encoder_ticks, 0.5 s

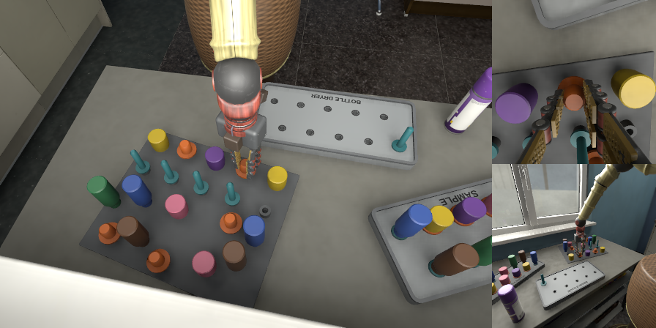R joints -23 31 31 85 0 32 29, 583 236 50, 1 0 -100, 10 100 1, 27. Torso joints 337. Base. Camera 932 406 711, -46 -22 -86, -37 93 -4
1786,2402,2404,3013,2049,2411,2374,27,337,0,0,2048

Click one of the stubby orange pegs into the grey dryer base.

1738,2327,2393,3060,2047,2450,2423,21,337,0,0,2048
